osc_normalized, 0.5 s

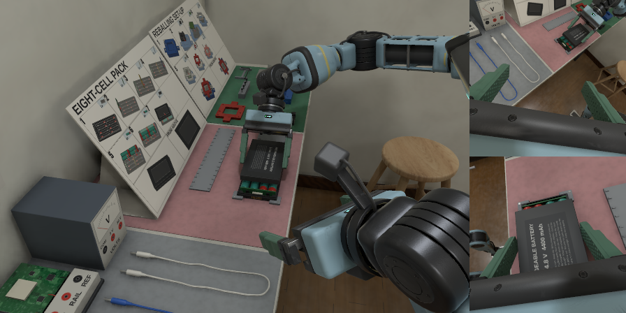R 579 -72 46, 0 70 -71, 100 -1 0, 93. L 460 349 272, 45 -67 -59, -79 -61 9, 110. Base. Camera 468 725 634, 18 -79 -58, -98 -21 -2

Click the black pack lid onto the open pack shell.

[0.002, 0.117, 0.000, 0.001, 0.001, 0.005, -0.51, 0.000, 0.000, 0.000, 0.000, 0.000, 0.000, -1.00, 0.000, 0.000, 0.000]
